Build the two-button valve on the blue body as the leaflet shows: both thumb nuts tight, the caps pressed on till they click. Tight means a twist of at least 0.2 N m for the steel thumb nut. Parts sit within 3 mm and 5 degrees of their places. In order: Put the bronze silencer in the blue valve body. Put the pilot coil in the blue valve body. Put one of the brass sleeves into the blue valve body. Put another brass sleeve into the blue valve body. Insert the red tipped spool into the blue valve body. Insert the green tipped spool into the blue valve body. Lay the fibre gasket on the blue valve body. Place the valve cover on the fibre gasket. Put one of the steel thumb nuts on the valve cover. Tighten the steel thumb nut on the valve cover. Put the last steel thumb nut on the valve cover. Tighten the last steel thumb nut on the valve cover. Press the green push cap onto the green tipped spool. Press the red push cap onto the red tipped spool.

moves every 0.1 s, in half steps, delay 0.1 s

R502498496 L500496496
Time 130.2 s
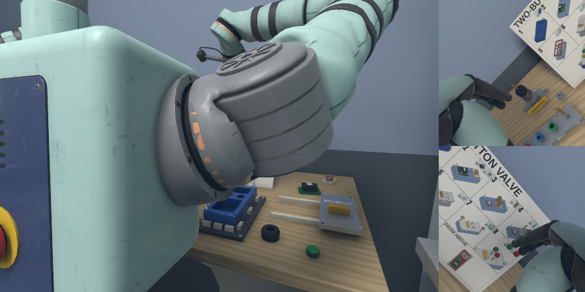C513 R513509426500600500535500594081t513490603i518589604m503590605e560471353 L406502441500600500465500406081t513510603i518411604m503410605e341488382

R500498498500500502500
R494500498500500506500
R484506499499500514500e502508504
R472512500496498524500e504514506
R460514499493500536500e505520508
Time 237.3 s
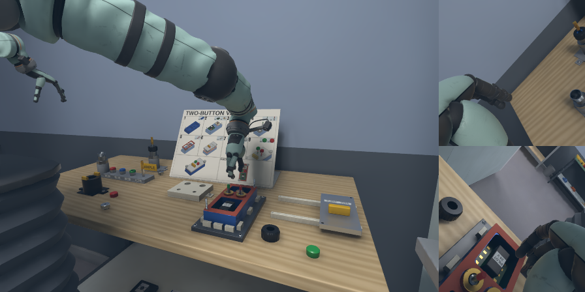C513 R510556402501600501461501408031t512509591i513569592m505536562e498493358 L340502473500600500460500408081t513510603i518411604m503410605e267462413

hold
hold
hold
hold
hold
Re496508502
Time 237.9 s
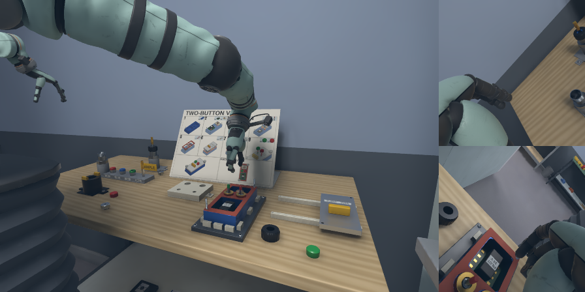C513 R511553402500600500461500408031t512509591i513569592m505536562e499490358 L340502473500600500460500408081t513510603i518411604m503410605e267462413

hold
hold
R500496498
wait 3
Rt501500501i500501502m500500501
Rt501497506i500506508m499501511
Rt502490511i502513512m499512529
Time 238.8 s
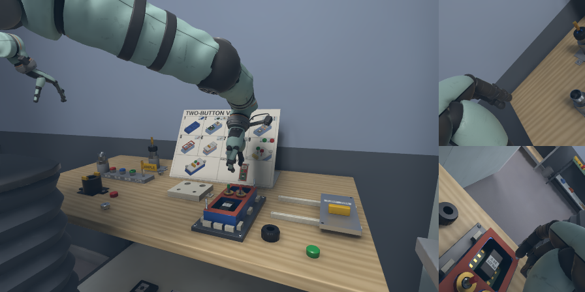C513 R511553402500600500461500408031t513509591i513569592m505536562e499491358 L340502473500600500460500408081t513510603i518411604m503410605e267462413

Rt500484510i504516509m498537539
Rt501485506i505512504m499545529
Ri502506501m499540513
Rt499496500i502502500m500522502
Ri501500500
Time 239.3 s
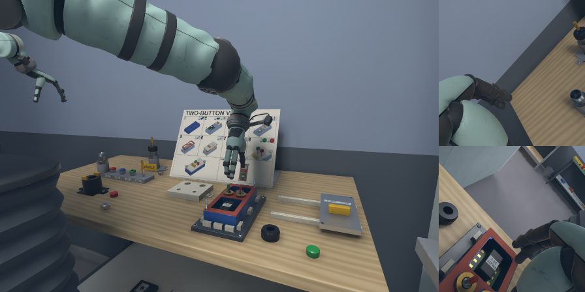C513 R511553402500600500461500408081t514491604i517589604m503580606e499491358 L340502473500600500460500408081t513510603i518411604m503410605e267462413

Rt499500500i501499500m500502499
R502498496500504500500t499506501i500494501m500494499
R508498495500512500500t499511501i500489501m500489500
R515498493498522502500t500512501i500486501m500488500
R521496491498530502500t500512500i500488500m500488500
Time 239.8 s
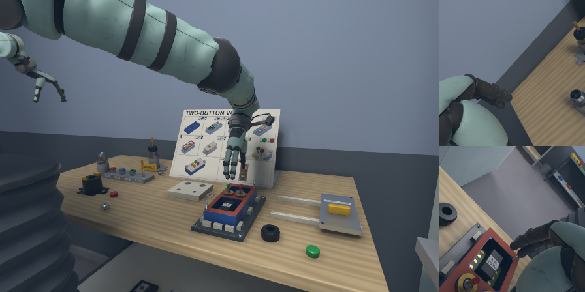C513 R511553402500600500457500410074t513496605i518582605m503583605e499491358 L340502473500600500460500408081t513510603i518411604m503410605e267462413

R525496492498534500500t500511500i500489500m500488500
R525498492498536500500t500511500i500489500m500488500
R525498490500536500500t500511500i500488500m500488500
R525496490500536502500t500510500i500495500m500495500
R523498490498536502500t500503500i500496500m500495500
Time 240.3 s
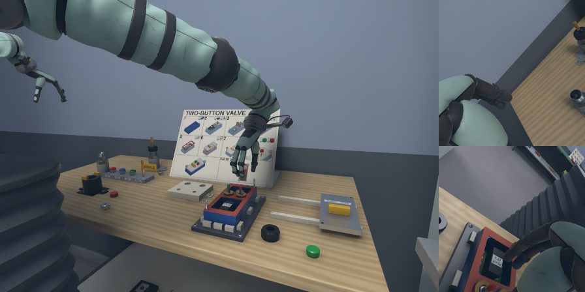C513 R518553400499600499430498429038t513513605i518563606m503563605e498490360 L340502473500600500460500408081t513510603i518411604m503410605e267462413

R523498490498536500500t500503500i500498500
R521494489500534500500t500502499i500497499m500499499
R513494491500522500500t500507499i500494499m500498500e475494538
Rt500502500i500498500m500499500
Rt500505499i500497500m500498500
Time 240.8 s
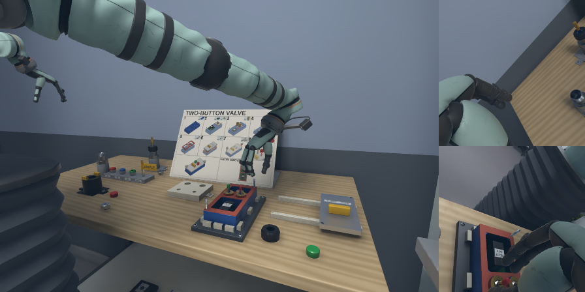C513 R524553398496600499412496453026t513520604i518557605m503559605e494489367 L341502473500600500460500408081t513510603i518411604m503410605e267462413

Rt500498500i500503500m500501500
Ri500503500m500501500
hold
R498496496500500500500
R498496496500502500500
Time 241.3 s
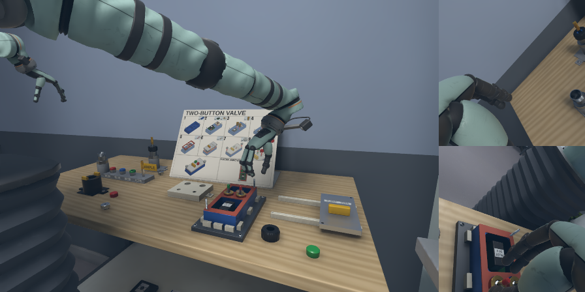C513 R524553398497600498412496453026t513520604i518558605m503559605e493488368 L340502473500600500460500408081t513510603i518411604m503410605e267462413

R496496498500508500500e504504494
R496498498500516500500e513506485
R498496496500526502500e518504475
R498496494500534502500
R500498494500536502500
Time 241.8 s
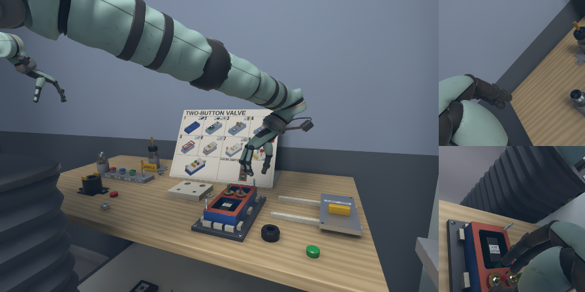C513 R524553398496600498405495468026t513520604i518559605m503559605e495489365 L340502473500600500460500408081t513510603i518411604m503410605e267462413

R500496496500538504500
R498496498502538504500
R498496498502536502500e520520447
R498496496502536502500
R500498496502538502500
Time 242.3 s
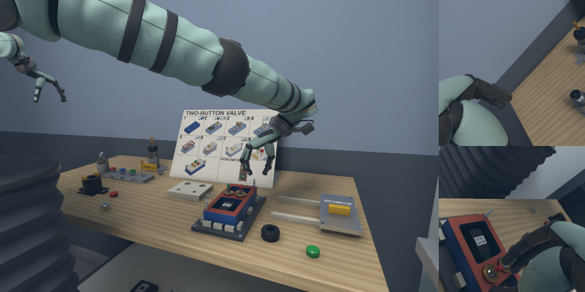C513 R524553398493600500400493503026t513520604i518559605m503559605e502492352 L340502473500600500460500408081t513510603i518411604m503410605e267462413

R506498494502538502500
R515498491502538504500
R523498490502538504500
R529498488502536502500
R533498488502536502500
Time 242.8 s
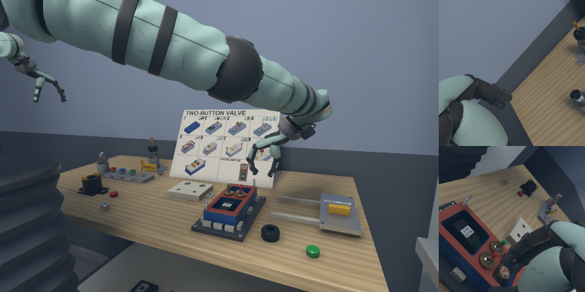C513 R528553397491600503408491538026t513520604i518559605m503559605e505494340 L341502473500600500460500408081t513510603i518411604m503410605e267462413

R535498486502538502500
R535498486502538500500
R535500486502536500500
R533500486502536502500
R533498488502538502500
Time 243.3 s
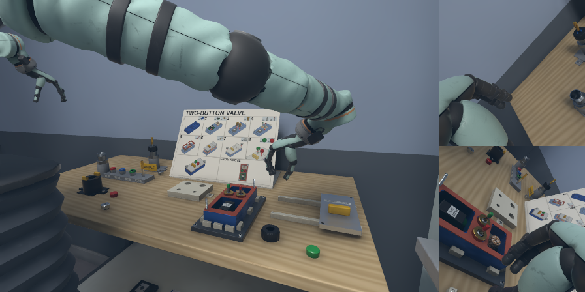C513 R538553394491599508428488568026t513520604i518559605m503559605e507495333 L341502473500600500460500408081t513510603i518411604m503410605e267462413

R535498486502538500500
R535498486502536500500
R535498488504536500500
R535498486504538500500
R533498486502538500500
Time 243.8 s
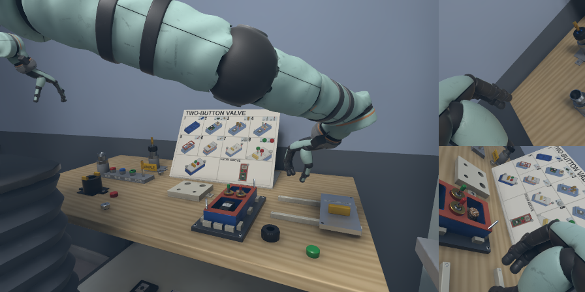C513 R548554391493599512457486589026t513520604i518559605m503559605e507495326 L341502473500600500460500408081t513510603i518411604m503410605e267462413

R533498488502536498500
R535498488502536498500
R533498488504538500500
R533498486504538500500
R533498486502536498500
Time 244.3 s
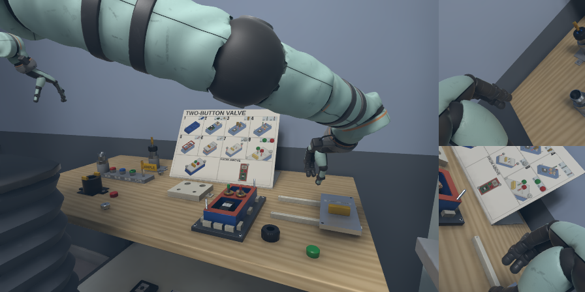C513 R558554388498599516491484598026t513520604i518559605m503559605e508495318 L341502473500600500460500408081t513510603i518411604m503410605e267462414

R533498488502536498500
R533498488502538498500
R533498488502538498500
R533502488504536498500
R527516490502528498500
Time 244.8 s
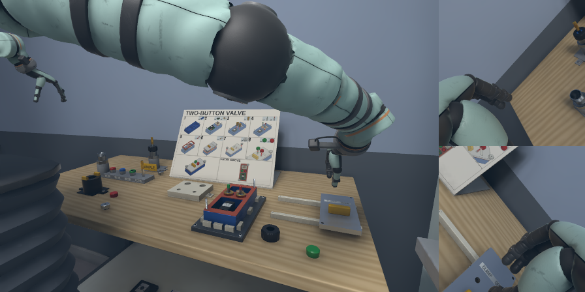C513 R568555385505598517526482595026t513520604i518559605m503559605e508494313 L341502473500600500460500408081t513510603i518411604m503410605e267462414

R519528493500522498500
R508536497
R502534498
R498518498500500500500
hold
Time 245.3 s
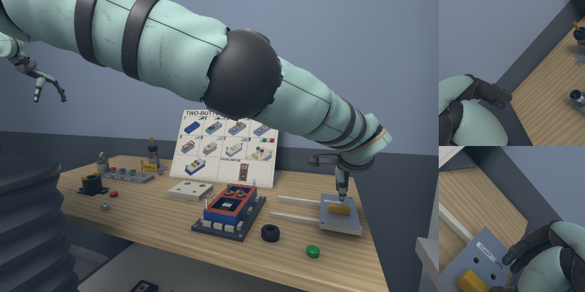C513 R572563384507598517538481590026t513520604i518559605m503559605e506498316 L341502473500600500460500408081t513510603i518411604m503410605e267463414

R498498498
hold
hold
hold
R498498500
R498512502t500501500
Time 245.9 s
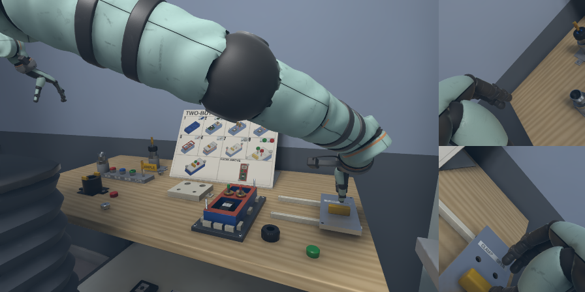C513 R572564384507598517538481590026t513520604i518559605m503559605e506499316 L341502473500600500460500408081t513510603i518411604m503410605e267462414

R498528504t500506499i500497499m500498499
R498534504t500501500i500500501m500499500
R498534502t500504500i500498500m500499500
R498528500t500499501i500500501m500499501
R496520500t500502500i500498499m500499500
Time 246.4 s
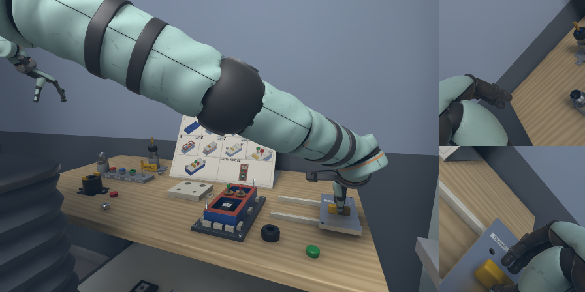C513 R572572385507598517538481590022t513523604i518557605m503558605e504504324 L341502473500600500460500408081t513510603i518411604m503410605e267463414

R496510498t500499500i500499500m500499500
hold
Rt500497500i500501500
R500500500t500496501
hold
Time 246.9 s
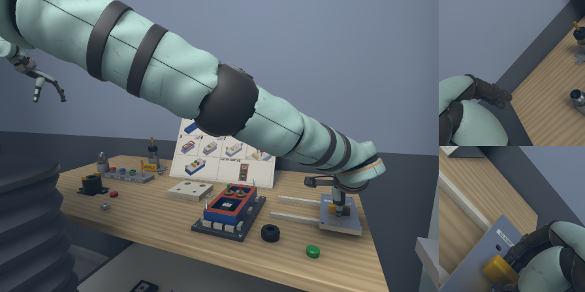C513 R572574385507598517538481590020t513524604i518556605m503557605e503505327 L340502473500600500460500408081t513510603i518411604m503410605e267462414

Rt500496501
Rt500500501i500498500m500498500
Rt500503500i500496500m500495500
Rt500504500
Rt500504500i500496500m500495500
Rt500503500i500496500m500495500
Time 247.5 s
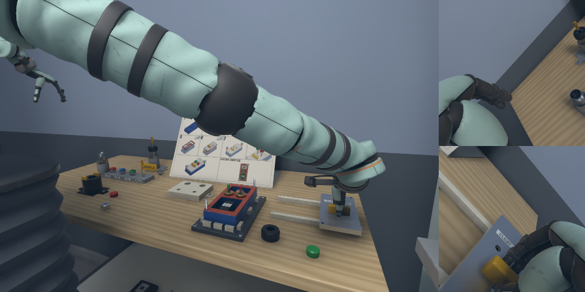C513 R572574385507598517538481590016t513525604i518554605m503553605e503505328 L340502473500600500460500408081t513510603i518411604m503410605e267463414

Rt500498500i500496500m500495500
Ri500496500m500500499
Rt500503499i500499499m500498499
Rt501511497i500496498m500497498
Rt502518495i500492497m500494498
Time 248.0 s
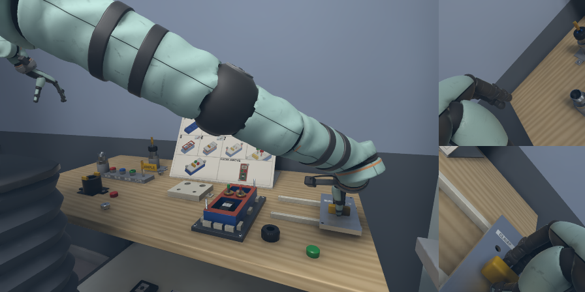C513 R572574385507598517538481590012t513525604i518550605m503550605e503505328 L340502473500600500460500408081t513510603i518411604m503410605e267463414

R498496498t502518494i499490496m500493497
R500480498
R500458498502500500500
R500430498m501493497e520458441
R492410497502500498500i500489496
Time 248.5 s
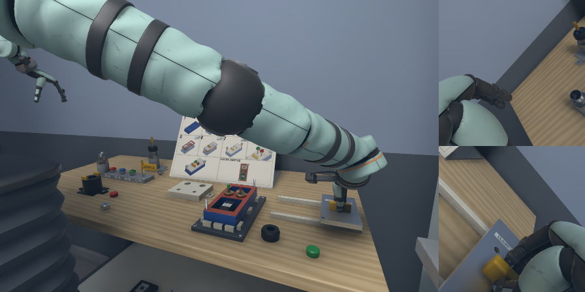C513 R572571385507598517538481590009t513528604i517550605m503550605e504504323 L341502473500600500460500408081t513510603i518411604m503410605e267462414

R470404500504500498500
R446416504
R419446510504500498500
R403476515
R411492512504498502500
